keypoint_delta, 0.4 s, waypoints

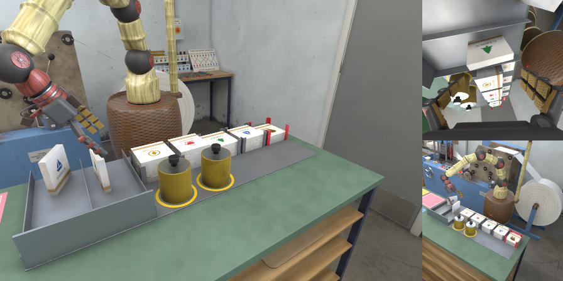R -324 305 626, 38 85 37, -47 -17 87, 132. Base. Camera 456, 0 43 90, 100 -1 0

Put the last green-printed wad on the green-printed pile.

R462502489538468502502519484 B500500500
